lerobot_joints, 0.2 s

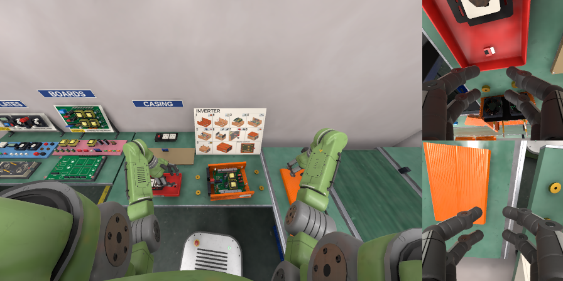R joints 25 -13 79 41 129 136 2, 473 -381 956, 0 0 -100, -21 98 0, 26, tips 19 -21 146, 18 21 146, -18 21 146, -18 -21 146. L joints 26 -37 79 58 143 147 -85, 380 245 908, -4 -42 -91, 99 -11 0, 34, tips 19 25 146, 18 -25 146, -18 -25 146, -18 25 146. Torso joints 768. Base. Head 7 52. Camera 107 9 1609, 61 7 -79, 12 -99 0
{"right_j1.pos": 25.1, "right_j2.pos": -13.2, "right_j3.pos": 78.9, "right_j4.pos": 41.2, "right_j5.pos": 128.9, "right_j6.pos": 136.1, "right_j7.pos": 1.9, "right_grip.pos": 21, "right_thumb_x.pos": 18.5, "right_thumb_y.pos": -20.9, "right_thumb_z.pos": 146.2, "right_index_x.pos": 18.4, "right_index_y.pos": 21.2, "right_index_z.pos": 146.2, "right_middle_x.pos": -18.4, "right_middle_y.pos": 21.1, "right_middle_z.pos": 146.1, "right_ring_x.pos": -18.4, "right_ring_y.pos": -21.5, "right_ring_z.pos": 146.3, "left_j1.pos": 26.3, "left_j2.pos": -37.1, "left_j3.pos": 78.9, "left_j4.pos": 58.4, "left_j5.pos": 143.4, "left_j6.pos": 146.8, "left_j7.pos": -85.3, "left_grip.pos": 27, "left_thumb_x.pos": 18.6, "left_thumb_y.pos": 25.3, "left_thumb_z.pos": 146.5, "left_index_x.pos": 18.4, "left_index_y.pos": -24.8, "left_index_z.pos": 146.4, "left_middle_x.pos": -18.4, "left_middle_y.pos": -24.6, "left_middle_z.pos": 146.3, "left_ring_x.pos": -18.4, "left_ring_y.pos": 25.3, "left_ring_z.pos": 146.2, "t1.pos": 768.4, "forward.pos": 0.0, "left.pos": 0.0, "turn_left.pos": 0.0, "pan.pos": 6.8, "tilt.pos": 51.7}

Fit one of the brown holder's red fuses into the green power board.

{"right_j1.pos": 25.1, "right_j2.pos": -13.2, "right_j3.pos": 78.8, "right_j4.pos": 41.2, "right_j5.pos": 128.9, "right_j6.pos": 136.1, "right_j7.pos": 1.9, "right_grip.pos": 21, "right_thumb_x.pos": 18.5, "right_thumb_y.pos": -21.6, "right_thumb_z.pos": 146.6, "right_index_x.pos": 18.4, "right_index_y.pos": 21.0, "right_index_z.pos": 145.8, "right_middle_x.pos": -18.4, "right_middle_y.pos": 21.0, "right_middle_z.pos": 145.6, "right_ring_x.pos": -18.4, "right_ring_y.pos": -21.7, "right_ring_z.pos": 146.5, "left_j1.pos": 26.3, "left_j2.pos": -37.9, "left_j3.pos": 81.9, "left_j4.pos": 57.2, "left_j5.pos": 141.3, "left_j6.pos": 149.7, "left_j7.pos": -87.2, "left_grip.pos": 27, "left_thumb_x.pos": 18.6, "left_thumb_y.pos": 25.3, "left_thumb_z.pos": 146.5, "left_index_x.pos": 18.4, "left_index_y.pos": -25.3, "left_index_z.pos": 146.4, "left_middle_x.pos": -18.4, "left_middle_y.pos": -24.1, "left_middle_z.pos": 146.3, "left_ring_x.pos": -18.4, "left_ring_y.pos": 24.9, "left_ring_z.pos": 146.2, "t1.pos": 768.3, "forward.pos": -0.1, "left.pos": -0.1, "turn_left.pos": 0.0, "pan.pos": 6.8, "tilt.pos": 51.7}
